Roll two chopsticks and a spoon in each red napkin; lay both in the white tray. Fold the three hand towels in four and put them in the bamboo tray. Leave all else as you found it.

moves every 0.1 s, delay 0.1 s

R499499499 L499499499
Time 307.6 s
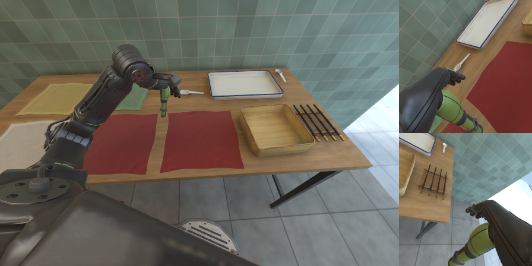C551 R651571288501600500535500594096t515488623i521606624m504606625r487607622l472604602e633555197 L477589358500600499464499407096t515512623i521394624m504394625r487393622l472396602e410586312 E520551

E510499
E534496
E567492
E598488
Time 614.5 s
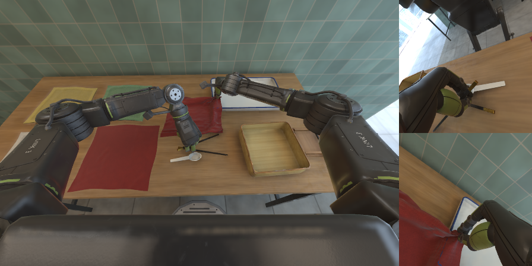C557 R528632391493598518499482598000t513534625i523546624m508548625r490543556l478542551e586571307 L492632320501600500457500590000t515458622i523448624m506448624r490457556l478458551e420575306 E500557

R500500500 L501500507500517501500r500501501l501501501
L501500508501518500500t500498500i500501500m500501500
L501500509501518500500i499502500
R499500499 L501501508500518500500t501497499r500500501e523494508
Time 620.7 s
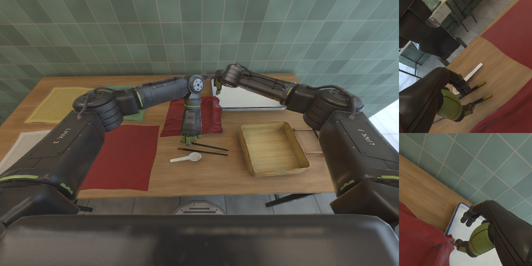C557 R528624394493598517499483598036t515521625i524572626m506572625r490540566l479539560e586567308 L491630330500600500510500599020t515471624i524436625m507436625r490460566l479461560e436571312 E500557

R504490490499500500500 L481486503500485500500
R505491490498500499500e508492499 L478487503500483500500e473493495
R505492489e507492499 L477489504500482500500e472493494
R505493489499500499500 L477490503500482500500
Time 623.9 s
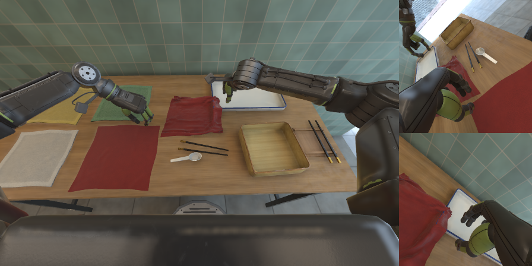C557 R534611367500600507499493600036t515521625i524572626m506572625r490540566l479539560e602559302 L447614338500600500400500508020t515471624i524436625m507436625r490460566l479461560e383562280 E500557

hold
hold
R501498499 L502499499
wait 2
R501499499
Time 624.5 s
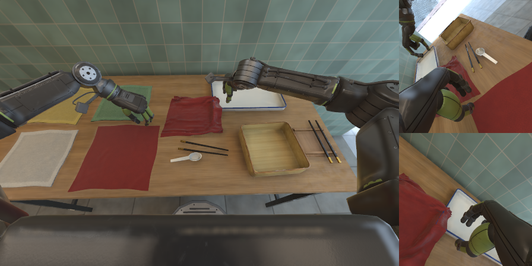C557 R535611367500600507499493600036t515521625i524572626m506572625r490540566l479539560e602558302 L448614338500600500400500508020t515471624i524436625m507436625r490460566l479461560e383562280 E500557

hold
Rt500499500i500501500m500499500
Rt500492501i499510502m499492496
Rt500480501i496522501m499476477
Rt500472499i494527498m499475462
Rt500475497i494522496m500485463
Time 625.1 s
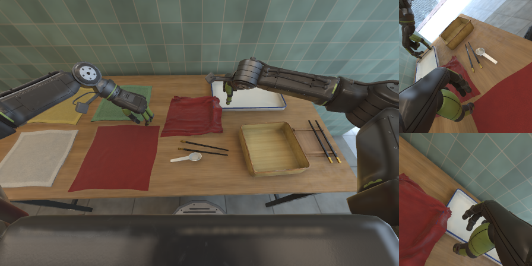C557 R535611367500600507499493600048t515507626i521589627m505552609r490540566l479539560e602558302 L448614338500600500400500508020t515471624i524436625m507436625r490460566l479461560e383562280 E500557

Ri498512497m501496475
Ri497504499
Ri498501500m501499494
hold
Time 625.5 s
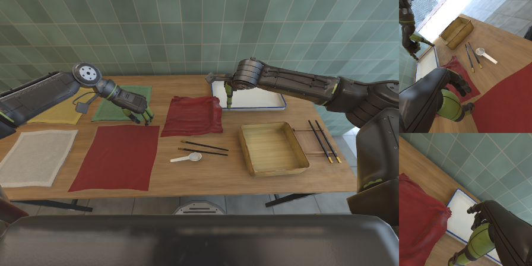C557 R535611367500600507499493600072t515488623i515606624m506544575r490540566l479539560e602558302 L448614338500600500400500508020t515471624i524436625m507436625r490460566l479461560e383562280 E500557

R501499498t500511502i500494502m500500499 L500498498500499501500t500506500i500494500m500493500
R500499494499500500500t500518502i500489502 L495497498500495501500t500517500i500483500m500482500
R499499488i500488501 L490497499500491500500t500516500i500484500
R498499485499500500500t500511500i500491500 L487496499500488500500
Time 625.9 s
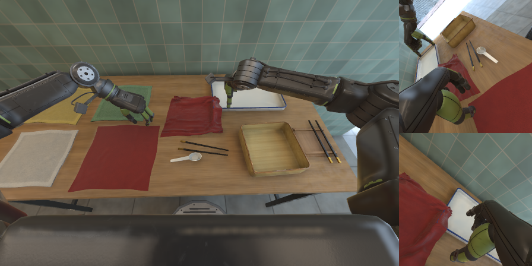C557 R534611364500600506499494600051t515503625i515594627m506544574r490540566l479539560e602558302 L445614338500600500400500501048t515484624i524421625m507421625r490460566l479461560e382561277 E500557

R498499485499500500500t500511499i500495498 L486496498500487500500
R497499484498500501500t500513500i500493499 L485496498500486500500
R496500483t500512500i500490500 L485496499500485500500
R495500483498500500500t500504500i500488500e500496501 L486495499501485500500
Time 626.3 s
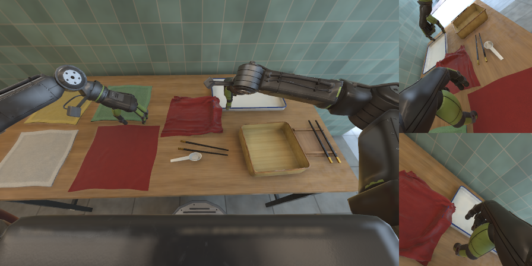C557 R533611358500600504499496600031t515518625i515584625m506544574r490540566l479539560e604559301 L439613338500600500402500479055t515488624i524418625m507418625r490460566l479461560e378559271 E500557

R495499482t500501500i500488500e500496501 L486495499501484500500
R495498481499500500500t500501500i500495500 L486496499500484500500
R495499481499500500500t500502500i500496500 L486496499500484500500
R494500481499500500500i500497500 L487497498500483500500
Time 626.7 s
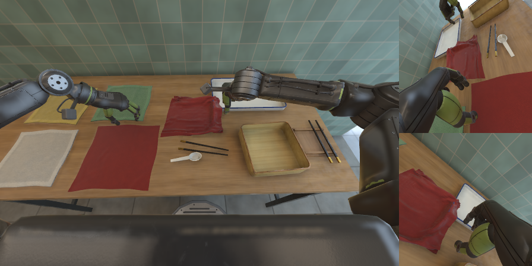C557 R530610351500600502499498600025t515519625i515574626m506544574r490540566l479539560e604558301 L433611338500600500409500459055t515488624i524418625m507418625r490460566l479461560e375557265 E500557

R493500481499500500500t501507499i501491499m500500498r500500498l500500499 L487497499500483500500
R492500480t500504499i500496499m500500499r500500499l500499500 L488497499500483500500
R492499480499500500500t500499500i499502500m500500501r500500501 L489497499500483500500
R493500479t499497501m500500501r500500501l500500501 L490498498500483500500
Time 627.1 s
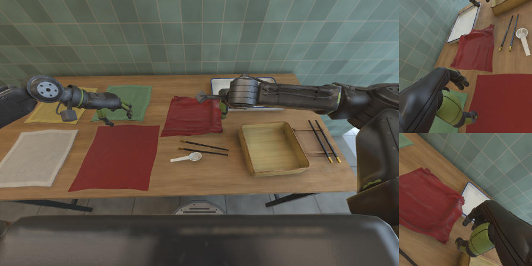C557 R527611342500600501499499600017t515524624i516568625m506544573r490540565l479539559e602559302 L427611338500600500423500436055t515488624i524418625m507418625r490460566l479461560e373555258 E500557

R492500479 L491498498500482500500
R491501480500499500500e494502504 L492498498500482500500
R490502480e492502505 L492499497500483500500
R490503480500499500500e492504505 L493499496500484500500
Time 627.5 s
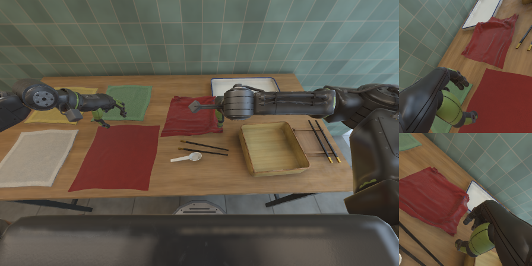C557 R522611333500600500498500600022t515521625i515572625m506544574r490540566l479539560e599561304 L422611338500600500446500416055t515488624i524418625m507418625r490460566l479461560e371553252 E500557

R489504481500498500500e491505505 L493498495500483501500
R489505481500498500500e490506505 L494498495500483501500
R488506481500498500500e488506506 L494499494500484500500
R488506482500498500500e487506506 L495499494500485499500
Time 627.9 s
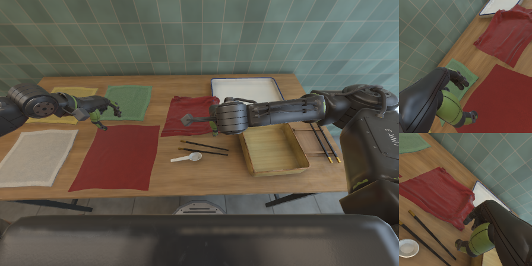C557 R516614325500600500495500600022t515521625i515572625m506544574r490540566l479539560e594563307 L418611336500600500469499405055t515488624i524418625m507418625r490460566l479461560e371552249 E500557

R488505482500498500500 L495498495500486500500
R488505483500498501500 L496498495500486500500
R489506484500498500500 L497499495500486500500
R490506485500497500500 L498499495500487500500
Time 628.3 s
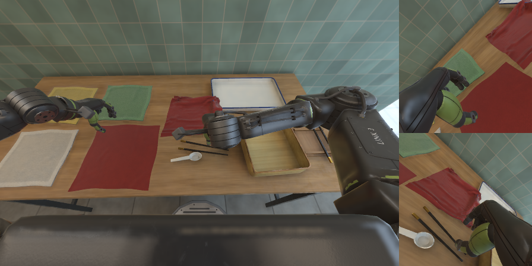C557 R511617318500600500492500600022t515521625i515572625m506544574r490540566l479539560e588566309 L416610334500600500490500400055t515488624i524418625m507418625r490460566l479461560e370552247 E500557

R491504487 L499498495500489500500
R495502491 L500498497500494500500
L501499498
hold
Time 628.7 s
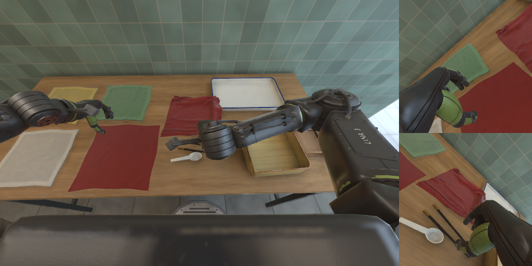C557 R508618314500600500490500600022t515521625i515572625m506544574r490540566l479539560e584568309 L415610333500600500501500400055t515488624i524418625m507418625r490460566l479461560e370552247 E500557

L501499499
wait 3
R501500500
hold
hold
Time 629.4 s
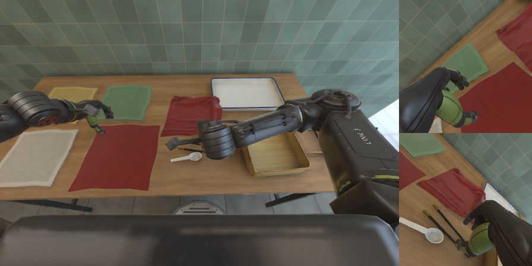C557 R508618314500600500490500600022t515521625i515572625m506544574r490540566l479539560e584568309 L415610333500600500501500400055t515488624i524418625m507418625r490460566l479461560e370552247 E500557

hold
R492504496500498500500t500502500i500498500
R483509493500497500500
R478512492500496500500e476508504
R478514493500497500500e477509503
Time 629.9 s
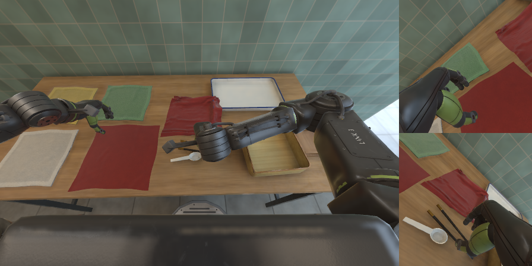C557 R503621313500600500487500599019t515523625i515571625m506544574r490540566l479539560e578571311 L415610333500600500501500400055t515488624i524418625m507418625r490460566l479461560e370552247 E500557

R480518493500497500500e481510502
R483520493500497501500
R486521495501498501500
R489522496501498500500
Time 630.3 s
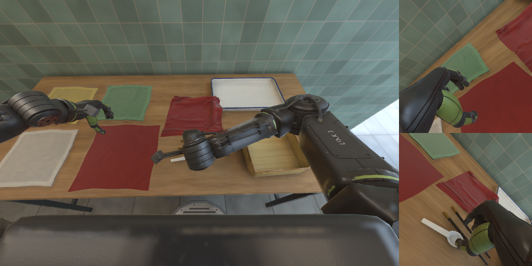C557 R496628311500600500483500599019t515523625i515570625m506544574r490540566l479539560e572575311 L415611333500600500501500400055t515488624i524418625m507418625r490460566l479461560e371552247 E500557

R491522497
R493520497
R497511498
hold
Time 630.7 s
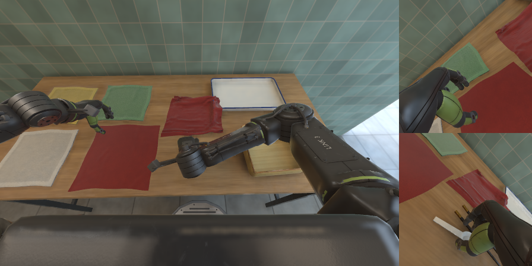C557 R491638309500600500481500598019t515523625i515570625m506544574r490540566l479539560e567581309 L416610333500600500501500400055t515488624i524418625m507418625r490460566l479461560e371552247 E500557

hold
R501500499
R501502499
R501503500499500501500
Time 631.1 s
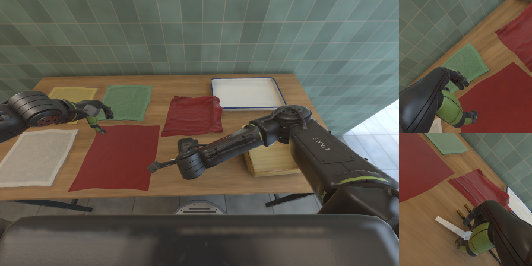C557 R491640309500600500481500598019t515523625i515570625m506544574r490540566l479539560e567581309 L416610333500600500501500400055t515488624i524418625m507418625r490460566l479461560e370552247 E500557

R501504500
R501505499e498499500
R501504499e498499501
R501503500
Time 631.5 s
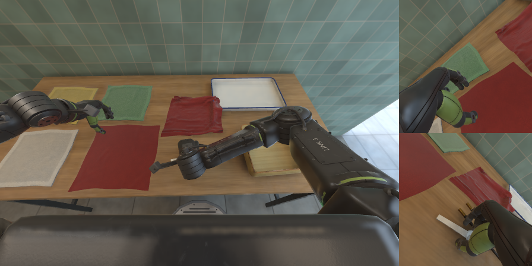C557 R491642310500600499482501598019t515523625i515570625m506544574r490540566l479539560e568582309 L415611333500600500501500400055t515488624i524418625m507418625r490460566l479461560e370552247 E500557

R501503499
R501502499
R500502499
R500502499
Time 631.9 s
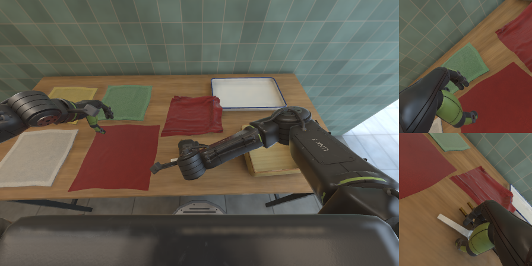C557 R491643310499600499481501598019t514523625i515570625m506544574r490540566l479539560e568582308 L416610333500600500501500400055t515488624i524418625m507418625r490460566l479461560e370552247 E500557

R501499499
hold
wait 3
Rt501500499
R501499499501500500500t501506500i500495500
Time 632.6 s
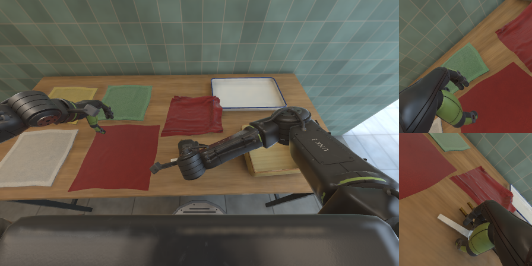C557 R491643309500600499481501598019t515523625i515570625m506544574r490540566l479539560e567582308 L416610333500600500500500400055t515488624i524418625m507418625r490460566l479461560e370552247 E500557

R501498499t500505500
R500497499501500499500t500504500i500495500
Rt500505500i500495500
Ri500495500
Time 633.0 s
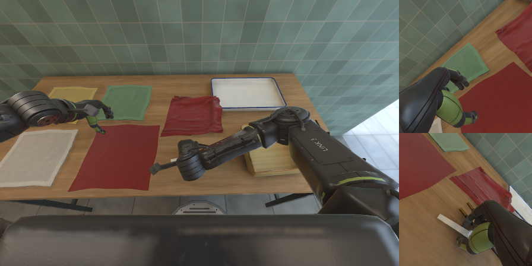C557 R491643309500600500481500598011t515528624i515565626m506544574r490540566l479539560e567582308 L416610333500600500501500400055t515488624i524418625m507418625r490460566l479461560e370552247 E500557

Rt500504500i501494500
Rt500505500i501494500
Rt500505500i501494500
Rt500504499i500496499l500500499
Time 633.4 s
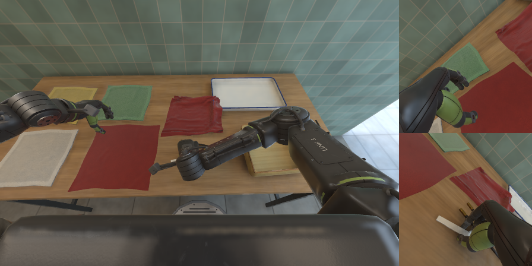C557 R491643310501600501481500598004t515532625i516560626m506544574r490540566l479539560e567582308 L416610333500600500501500400055t515488624i524418625m507418625r490460566l479461560e370552247 E500557

Rt500509497i501491497m500500498r500500498l500500498
Rt501514495i502486494m500500497r500500497l501500497
Rt501515495m500500497r500500497
Rt502516495i503485495m500500497r500500497l501501497
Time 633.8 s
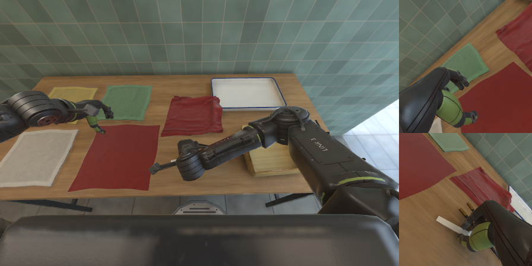C557 R491643310501600501481500598003t515533625i516558625m506544572r490540564l479539558e567582308 L416610333500600500501500400055t515488624i524418625m507418625r490460566l479461560e371552247 E500557

Rm500500497r500500497
Rm500500497r500500497l500500498
Rm500500497r500500497l500500498
hold
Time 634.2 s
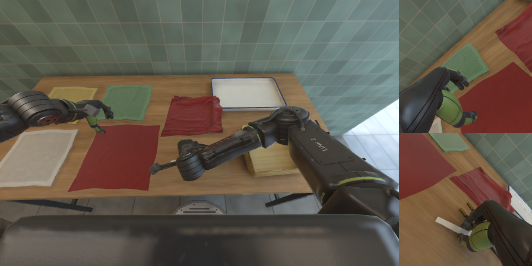C557 R491643310501600501482500598003t515534625i517558626m506544568r490540560l479540555e567582309 L416610333500600500501500400055t515488624i524418625m507418625r490460566l479461560e370552247 E500557

R501494499m500500497r500501497l500501498
R501484499500500501500
R501479500i501485494m500500497l500501498
R502481501m500501498r499501499
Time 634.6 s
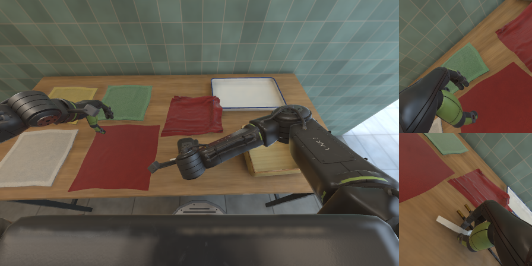C557 R491638310500600501482499598003t515534625i517558626m506544565r491541557l479541552e567581309 L416610333500600500501500400055t515488624i524418625m507418625r490460566l479461560e371552247 E500557

R502485505
R501488513499501500500e502489504
R500489522499502500500m500500499r500502499l500501500e502486505
R500490530500503500500
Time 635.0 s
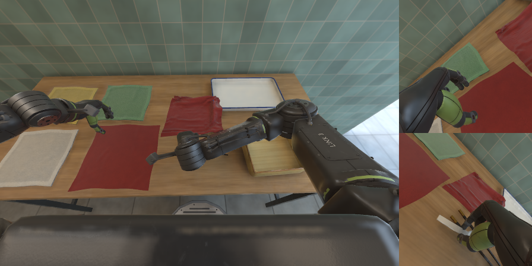C557 R491633314500600500482500598003t515533625i516558626m506545563r490542557l478541551e568577310 L416610333500600500501500400055t515488624i524418625m507418625r490460566l479461560e370552247 E500557

R501492534500504500500
R501493537500504500500
R501494537500503500500
R501496535501503500500e498491503
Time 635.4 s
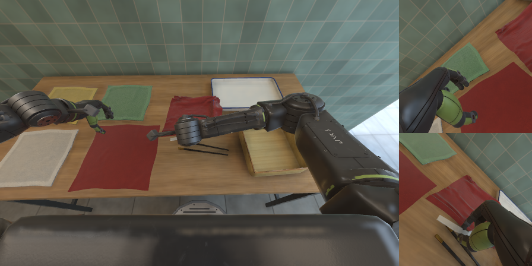C557 R491630330500600499488501599003t515533625i516558626m506545563r490543556l478542551e570573312 L416610333500600500501500400055t515488624i524418625m507418625r490460566l479461560e370552247 E500557

R501499532501503500500
R500501529500503501500
R500502528500503501500
R501504527501503500500
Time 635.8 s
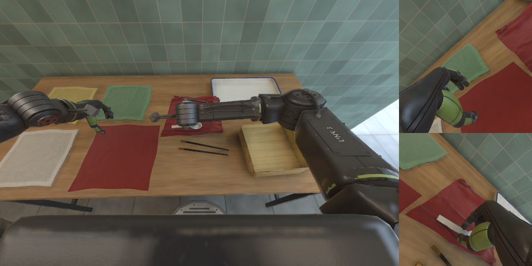C557 R491630344500600499493501600003t515533625i516558626m506545563r490543556l478542551e569571312 L416610333500600500501500400055t515488624i524418625m507418625r490460566l479461560e371552246 E500557

R501505526501503500500
R501506525e491499501
R500507523500502500500
R500507521500503500500
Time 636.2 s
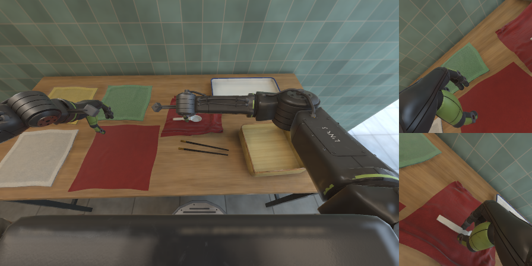C557 R491633356500600500496500600003t515533625i516558626m506545563r490543556l478542551e566571313 L416610333500600500501500400055t515488624i524418625m507418625r490460566l479461560e370552246 E500557

R501506515
R501502507
hold
hold
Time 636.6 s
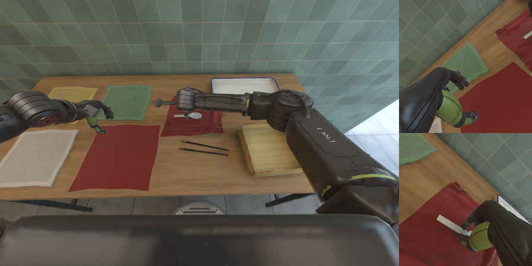C557 R491636362500600500498500600003t515533625i516558626m506545563r490543556l478542551e562572312 L416611333500600500501500400055t515488624i524418625m507418625r490460566l479461560e371552246 E500557

hold
R502503499
R502508498
R501509497501501500500
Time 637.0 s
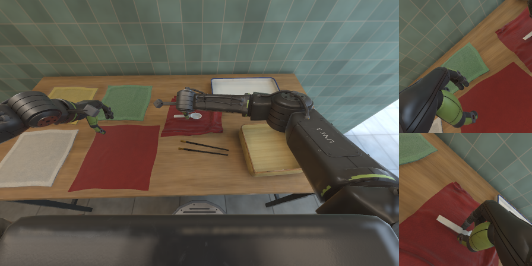C557 R491637362500600500498500600003t515533625i516558626m506545563r490543556l478542551e562573312 L416611333500600500501500400055t515488624i524418625m507418625r490460566l479461560e371552246 E500557

R501508497
R501505498
hold
hold
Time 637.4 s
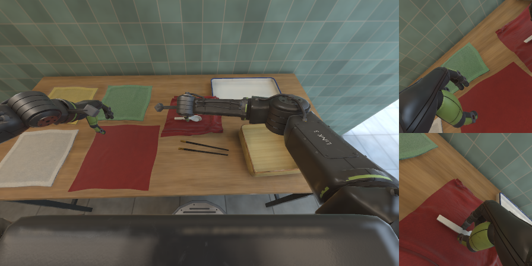C557 R491640361500600501499499600003t515533625i516558626m506545563r490543556l478542551e562575312 L416611333500600500501500400055t515488624i524418625m507418625r490460566l479461560e371552246 E500557

hold
R500500499
R500502499499499501500
R501502499
R501502500500500500500
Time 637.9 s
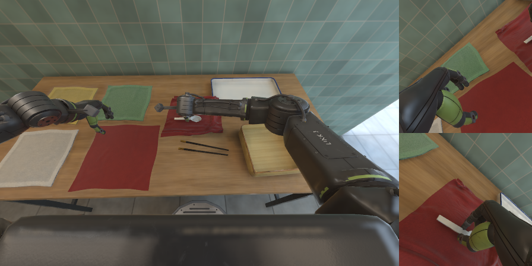C557 R491641361499600500498500600003t515533625i516558626m506545563r490543556l478542551e562575311 L416611333500600500501500400055t515488624i524418625m507418625r490460566l479461560e371552246 E500557

R501502499
R501502499
R501502499
hold
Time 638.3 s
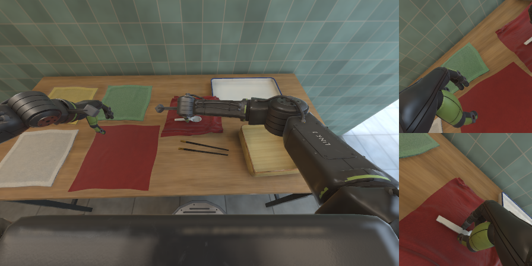C557 R491642362500600500499500600003t515533625i516558626m506545563r490543556l478542551e562576311 L416611333500600500501500400055t515488624i524418625m507418625r490460566l479461560e371552246 E500557

R501500499
hold
hold
hold
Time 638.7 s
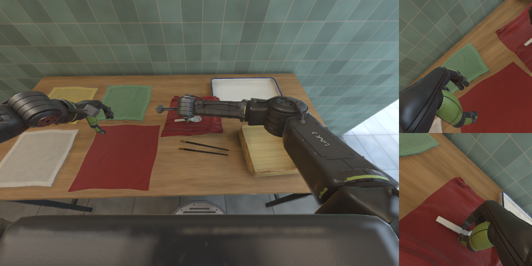C557 R491643361500600500498500600003t515533625i516558626m506545563r490543556l478542551e561576311 L416611333500600500501500400055t515488624i524418625m507418625r490460566l479461560e371552246 E500557

Rt501508498i501493498
R501498499t499500500i500499500
Rt500498500i500502500
Rt500496500i499504500
Rt500491499i499511499m500500502r500499502l500499501
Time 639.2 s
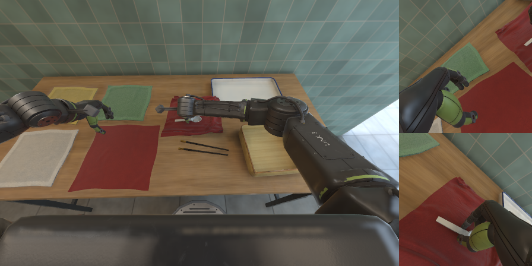C557 R491643361500600500498500600006t515531625i516560626m506545562r490543556l478542551e562576311 L416611333500600500501500400055t515488624i524418625m507418625r490460566l479461560e371552246 E500557

Rm500497504r500500504l501498505
Rt500496500i500506500m500499507r500499504l500499503
Ri500501500m500500506l501498503
Rm500500503r500497504l501498503
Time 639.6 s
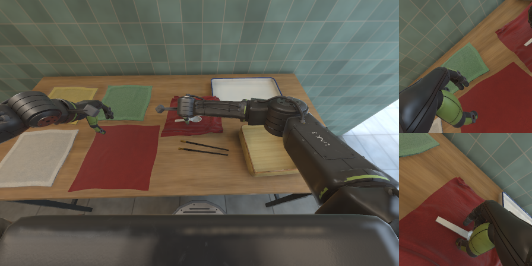C557 R491643361500600500498500600018t515524624i515570625m506543567r490543560l478540555e562576311 L416611333500600500501500400055t515488624i524418625m507418625r490460566l479461560e371552246 E500557

Rm500500502r500498504
Rm500500502r500498503
Rm500501503r500500502l500500502
R501497499500501500500m500500502r500500502
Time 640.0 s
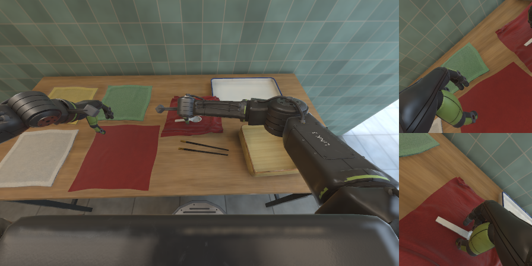C557 R491643361500600500498500600017t515524625i515570625m507543572r490540564l479538558e562576311 L416611333500600500501500400055t515488624i524418625m507418625r490460566l479461560e371552246 E500557

R501488499m500500502
R500478498l500501501e500487505
R502475497
R504477494500501500500
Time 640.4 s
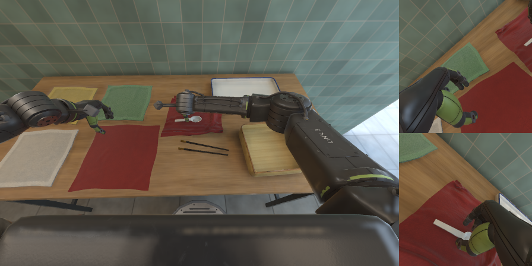C557 R490636361500600500499500600017t515524625i515570625m507543573r490540566l479539560e562573312 L416610333500600500501500400055t515488624i524418625m507418625r490460566l479461560e371552246 E500557

R506480488500502500500
R509482481500503500500
R512484474500503500500
R515488469500503500500e516496499
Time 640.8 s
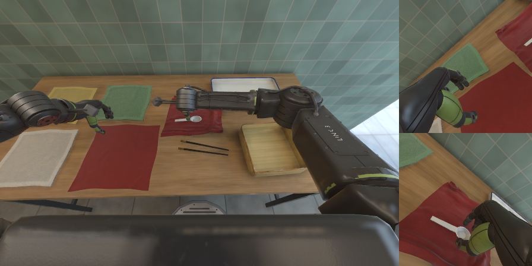C557 R494628353500600500503500600017t515524625i515570625m507543573r490540566l479539560e568569313 L416610333500600500501500400055t515488624i524418625m507418625r490460566l479461560e371552246 E500557

R515492467500504500500e514497499
R514495469500504500500
R509498480
R504499493
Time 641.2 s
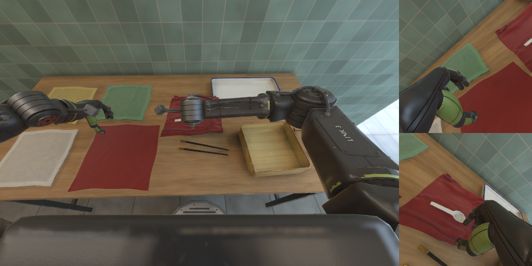C557 R499625342499600500508500600017t515524625i515570625m507543573r490540566l479539560e573569312 L415610333500600500500500400055t515488624i524418625m507418625r490460566l479461560e370552247 E500557

hold
hold
hold
Rt500496501i500505502m499500505
Rt500486502i502515502m499504521
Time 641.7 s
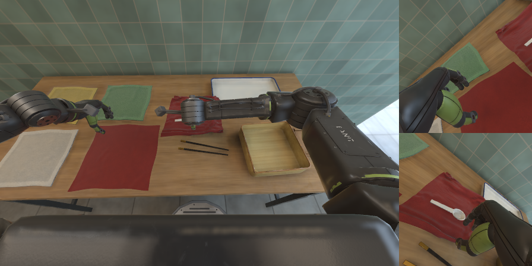C557 R499625342500600500508500600017t515524625i515570625m507543573r490540566l479539560e573569312 L415610333500600500501500400055t515488624i524418625m507418625r490460566l479461560e370552246 E500557

Rt500474500i504526500m498525542
Rt501470497i508528497m499549544
Rt501478497i506520497m500556526
Ri504509498m502535507
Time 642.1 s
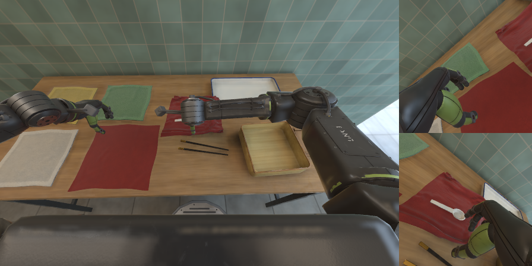C557 R499625342500600500508500600068t515499625i519596626m504567618r490540566l479539560e573569312 L415610333500600500500500400055t515488624i524418625m507418625r490460566l479461560e370552246 E500557

Rm502518499
Rm501506500
hold
R501500497t500511501i500491501m500491500
